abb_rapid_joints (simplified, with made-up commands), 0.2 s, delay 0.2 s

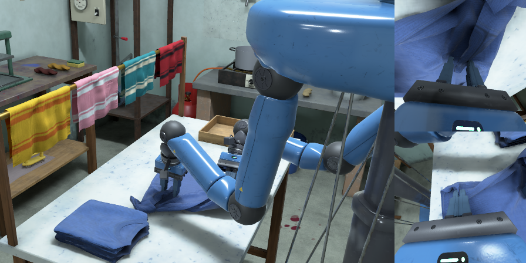R joints -42 29 67 52 -106 87, 324 233 65, -67 42 -62, 55 83 -3, 3. L joints 31 2 113 7 -106 -62, 426 390 24, 19 -2 -98, 55 83 9, 32. Torso joints 641. Base. Camera -790 598 759, 90 -21 -39, -21 -98 5
T_ROB_R: MoveAbsJ [-42.2,29.2,66.8,52.1,-105.9,87.0], v10, fine, tool0;
T_ROB_R: g_MoveTo 3.3;
T_ROB_L: MoveAbsJ [30.6,1.8,113.1,6.9,-105.7,-62.5], v10, fine, tool0;
T_ROB_L: g_MoveTo 32.2;
Set_torso [641.0];
Set_base [0.0,0.0,0.0];

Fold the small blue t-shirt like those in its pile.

T_ROB_R: MoveAbsJ [-42.2,29.2,66.7,52.1,-105.9,87.1], v10, fine, tool0;
T_ROB_R: g_MoveTo 0.3;
T_ROB_L: MoveAbsJ [30.6,1.8,113.1,7.0,-105.8,-62.5], v10, fine, tool0;
T_ROB_L: g_MoveTo 18.8;
